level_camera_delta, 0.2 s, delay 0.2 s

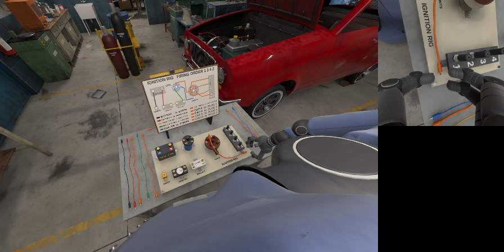R 431 814 418, -26 94 20, -15 -24 96, 25, tips 0 -24 158, 15 24 160, -15 23 160. Base. Camera 1725, 0 79 62, 100 1 0

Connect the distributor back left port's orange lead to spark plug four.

R489524495505515500500i500501501m500500500 B500500500
